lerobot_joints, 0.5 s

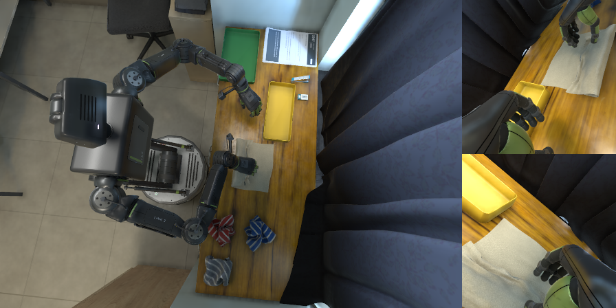R joints 78 20 -94 97 -140 78 -94, 523 -17 810, 0 0 -100, 100 -3 0, 38, tips 15 21 124, 22 73 125, 4 73 125, -13 74 122, -28 76 109. L joints 45 53 -39 101 70 -69 -6, 514 246 855, 0 1 -100, -77 64 0, 39, tips 15 -20 124, 21 -74 125, 4 -74 125, -13 -75 122, -27 -77 109. Torso joints 354. Base. Camera 467 -190 1922, -2 20 -98, 100 8 0
{"right_j1.pos": 78.0, "right_j2.pos": 20.2, "right_j3.pos": -94.4, "right_j4.pos": 97.1, "right_j5.pos": -139.6, "right_j6.pos": 78.1, "right_j7.pos": -94.1, "right_grip.pos": 39, "right_thumb_x.pos": 14.6, "right_thumb_y.pos": 20.8, "right_thumb_z.pos": 124.4, "right_index_x.pos": 21.5, "right_index_y.pos": 73.2, "right_index_z.pos": 125.0, "right_middle_x.pos": 3.8, "right_middle_y.pos": 73.5, "right_middle_z.pos": 125.3, "right_ring_x.pos": -12.7, "right_ring_y.pos": 74.0, "right_ring_z.pos": 121.7, "right_little_x.pos": -27.6, "right_little_y.pos": 76.0, "right_little_z.pos": 109.1, "left_j1.pos": 45.0, "left_j2.pos": 52.6, "left_j3.pos": -39.1, "left_j4.pos": 101.3, "left_j5.pos": 70.0, "left_j6.pos": -69.2, "left_j7.pos": -6.3, "left_grip.pos": 41, "left_thumb_x.pos": 14.5, "left_thumb_y.pos": -19.7, "left_thumb_z.pos": 124.2, "left_index_x.pos": 21.4, "left_index_y.pos": -73.9, "left_index_z.pos": 125.2, "left_middle_x.pos": 4.0, "left_middle_y.pos": -74.0, "left_middle_z.pos": 125.0, "left_ring_x.pos": -12.6, "left_ring_y.pos": -74.5, "left_ring_z.pos": 121.7, "left_little_x.pos": -27.4, "left_little_y.pos": -76.7, "left_little_z.pos": 109.4, "t1.pos": 353.7, "forward.pos": 0.0, "left.pos": 0.0, "turn_left.pos": 0.0}

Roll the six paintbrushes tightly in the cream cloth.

{"right_j1.pos": 76.3, "right_j2.pos": 27.0, "right_j3.pos": -98.4, "right_j4.pos": 110.2, "right_j5.pos": -152.9, "right_j6.pos": 81.9, "right_j7.pos": -85.2, "right_grip.pos": 55, "right_thumb_x.pos": 15.5, "right_thumb_y.pos": 12.4, "right_thumb_z.pos": 124.4, "right_index_x.pos": 20.7, "right_index_y.pos": 81.1, "right_index_z.pos": 125.0, "right_middle_x.pos": 3.8, "right_middle_y.pos": 79.8, "right_middle_z.pos": 125.3, "right_ring_x.pos": -12.7, "right_ring_y.pos": 81.9, "right_ring_z.pos": 121.7, "right_little_x.pos": -27.6, "right_little_y.pos": 83.0, "right_little_z.pos": 109.2, "left_j1.pos": 45.0, "left_j2.pos": 52.6, "left_j3.pos": -39.1, "left_j4.pos": 101.3, "left_j5.pos": 70.0, "left_j6.pos": -69.2, "left_j7.pos": -6.3, "left_grip.pos": 41, "left_thumb_x.pos": 14.7, "left_thumb_y.pos": -19.4, "left_thumb_z.pos": 124.2, "left_index_x.pos": 21.3, "left_index_y.pos": -73.2, "left_index_z.pos": 125.2, "left_middle_x.pos": 4.1, "left_middle_y.pos": -73.2, "left_middle_z.pos": 124.9, "left_ring_x.pos": -12.5, "left_ring_y.pos": -73.8, "left_ring_z.pos": 121.6, "left_little_x.pos": -27.3, "left_little_y.pos": -76.9, "left_little_z.pos": 109.4, "t1.pos": 353.7, "forward.pos": 0.2, "left.pos": 0.0, "turn_left.pos": 0.0}
